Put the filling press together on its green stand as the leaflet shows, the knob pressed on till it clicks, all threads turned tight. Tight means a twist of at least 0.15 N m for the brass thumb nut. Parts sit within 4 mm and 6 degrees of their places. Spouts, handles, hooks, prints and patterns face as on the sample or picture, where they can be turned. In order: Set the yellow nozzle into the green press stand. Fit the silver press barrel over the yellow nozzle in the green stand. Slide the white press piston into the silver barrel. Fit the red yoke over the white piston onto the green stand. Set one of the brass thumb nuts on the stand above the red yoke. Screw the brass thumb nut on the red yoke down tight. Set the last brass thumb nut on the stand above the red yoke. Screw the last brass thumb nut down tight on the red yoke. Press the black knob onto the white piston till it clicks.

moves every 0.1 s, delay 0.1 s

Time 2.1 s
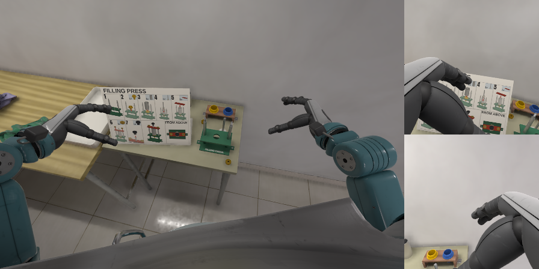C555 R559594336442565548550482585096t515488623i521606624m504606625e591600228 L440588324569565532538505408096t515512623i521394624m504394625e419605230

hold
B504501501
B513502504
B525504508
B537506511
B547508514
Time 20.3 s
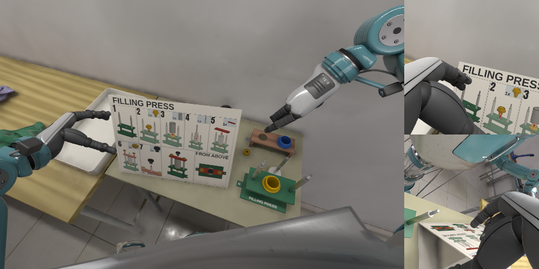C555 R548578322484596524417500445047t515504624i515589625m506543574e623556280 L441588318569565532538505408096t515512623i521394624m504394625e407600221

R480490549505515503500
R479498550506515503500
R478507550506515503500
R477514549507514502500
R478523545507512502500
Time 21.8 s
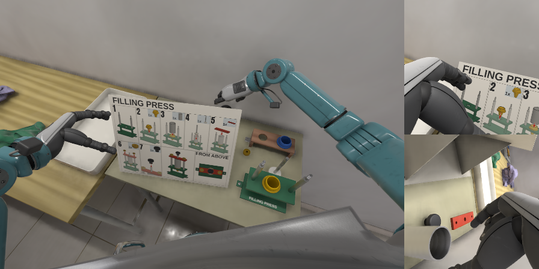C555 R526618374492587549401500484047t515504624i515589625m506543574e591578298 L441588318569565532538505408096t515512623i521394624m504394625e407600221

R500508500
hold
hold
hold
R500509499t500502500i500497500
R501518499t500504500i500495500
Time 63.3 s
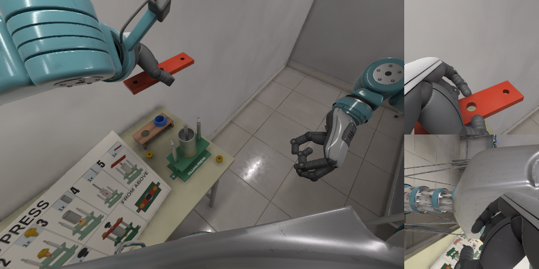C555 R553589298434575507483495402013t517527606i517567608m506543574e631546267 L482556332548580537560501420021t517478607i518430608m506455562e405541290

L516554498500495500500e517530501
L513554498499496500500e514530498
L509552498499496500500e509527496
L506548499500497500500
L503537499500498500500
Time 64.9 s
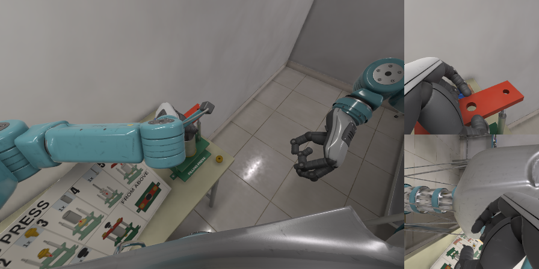C555 R553589298434575507483495402013t517527606i517567608m506543574e631546267 L490594330542581541570500428021t517478607i518430608m506455562e416563289

L500512500e500503498
L500511500t502492497e499502499
L499507500
hold
hold
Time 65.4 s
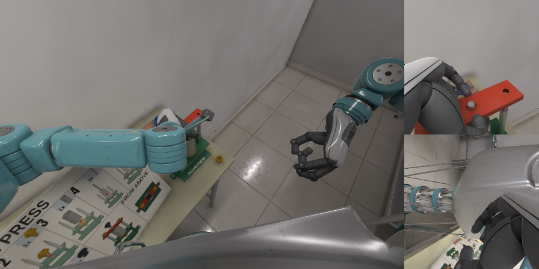C555 R553589298434575507483495402013t517527606i517567608m506543574e631546267 L490599330541582541570500429021t518478607i518430608m506455562e416565288

hold
L500501500500501501500
L500502500501502501500
L500506500
L500510499
L500513499
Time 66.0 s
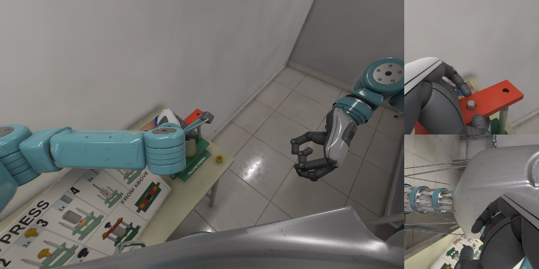C555 R553589298434575507483495402013t517527606i517567608m506543574e631546267 L490600330541582541569502427021t518478607i518430608m506455562e416565288

L500512500
L500512500
L500511500
L500507499
hold
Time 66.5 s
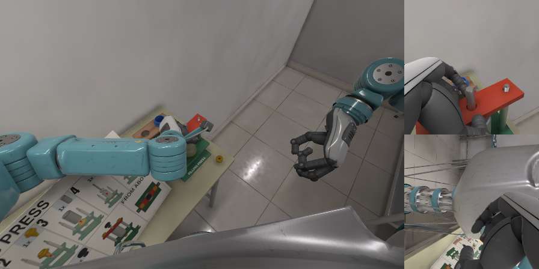C555 R553589298434575507483495402013t517527606i517567608m506543574e632546267 L490606330541582541569502427021t518478607i518430608m506455562e416569286

L500500500
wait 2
Lt500496499i500505498
Lt501500500i500501500
Lt500501500i500499500
Lt500502500i500498500
Lt499503500i500497500
Lt499504500i500497500
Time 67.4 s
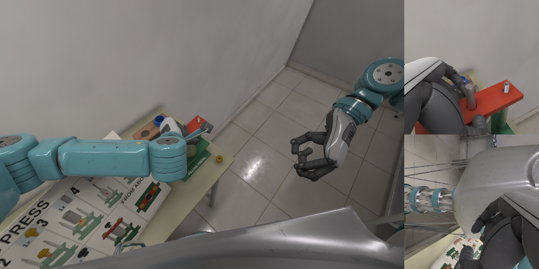C555 R553589298434575507483495402013t517527606i517567608m506543574e632546267 L490607330541582541569502427023t518479607i517428608m506455562e416569286

Lt499505501i499494500m500501504
Lt499504500m500501506
Lt499502500
Lm500500506
Lt499500500m500500505
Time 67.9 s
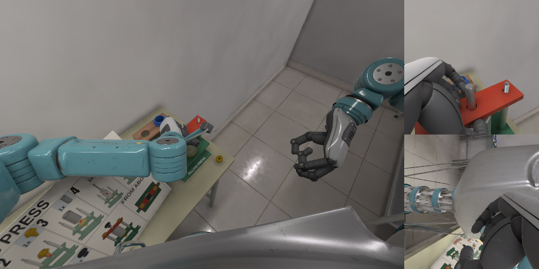C555 R553589298434575507483495402013t517527606i517567608m506543574e631546267 L490607330541582541569501427031t517485607i517422608m506456568e416569286

Lm500501505
hold
hold
L500495500m500500501e500494503
L500488500
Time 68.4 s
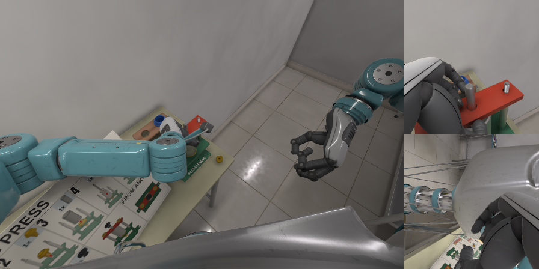C555 R553589298434575507483495402013t517527606i517567608m506543574e631546267 L490607330541582541569501427030t516485607i516422608m506457574e416569286

L499477500
L498468500
L502467506e503483509
L513475517
L520486521
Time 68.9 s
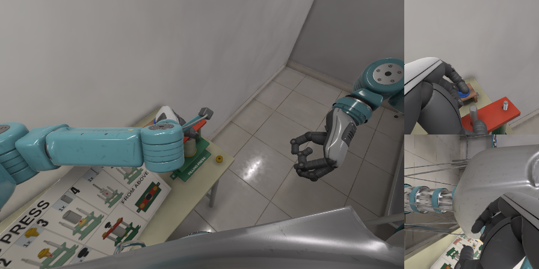C555 R553589298434575507483495402013t517527606i517567608m506543574e632546267 L490595331541581541569501427031t516485607i516422608m506457574e416563289

L517496516
L510501509
hold
hold
hold
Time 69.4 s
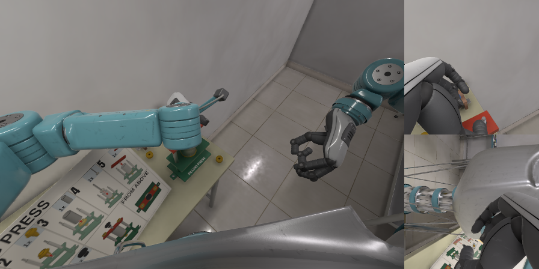C555 R553590298434575507483495402013t517527606i517567608m506543574e631546267 L497592338541582540569501427031t516485607i516422608m506457574e423561292

hold
L500500500t501502504i499497505m500500504
Lt503509512i501488514m499495523
Lt501518516i504479516m499472544
Lt497522512i506479511m499448545
Lt498518505i506486503m501447528
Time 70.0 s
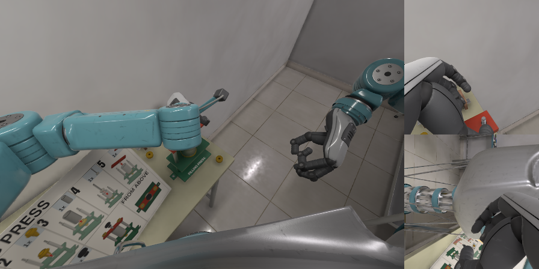C555 R553590298434575507483495402013t517527606i517567608m506543574e631546267 L497592338541582541569501427048t518493618i517409622m505452597e423561292

Lt499511500i504495500m502461509
Lt500505499i503498499m501481500
hold
Lt499495501i501503501m500501499
L501498501499502502500t500489501i500509501m500508500
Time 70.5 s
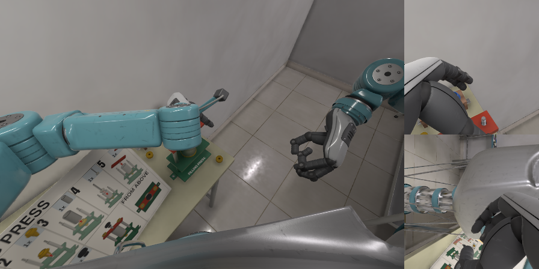C555 R553590298434575507483495402013t517527606i517567608m506543574e631546267 L497592338541582541569501427096t516512623i524395624m506395625e423561292

L503496501498505503500t500484501i500515501m500512500
L507495501496509504500t500487500i500513500m500513500
L512497501494512506500t499489500i500511500m500512500
L518502502494514508500t499488500i500512500m500512500e509487507
L522508502494515508500t500493500i500512500m500512500e513489507
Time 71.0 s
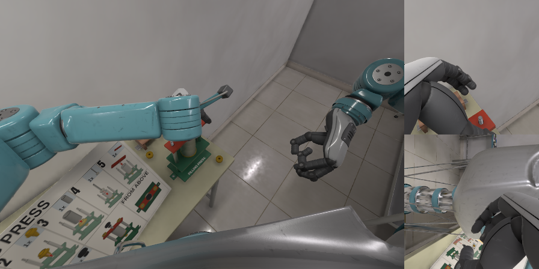C555 R553590298434575507483495402013t517527606i517567608m506543574e632546267 L500591338540586531560501420069t515495624i524411625m506410625e424558294

L525513501495516509500t500495500i500505500m500510500
L526518499495517509500t500497500i500504500m500505500
L526523498496517509500t500497500m500503500
L525527497497516508500t500497500
L523532496497516508500t500499500
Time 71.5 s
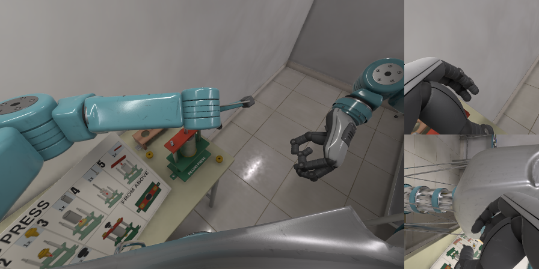C555 R553590298434575507483495402013t517527606i517567608m506543574e631546267 L512599337532594512534501406049t515486624i524422625m506422625e433555296

L520536495497517509500t500494499i500504499m500504499
L515540494498517509500t501500500i500501500m501500500e515522493
L510542493499516509500t500499500e512534486
L503545491500516510500e507540481
L497546490500516510500e502536481
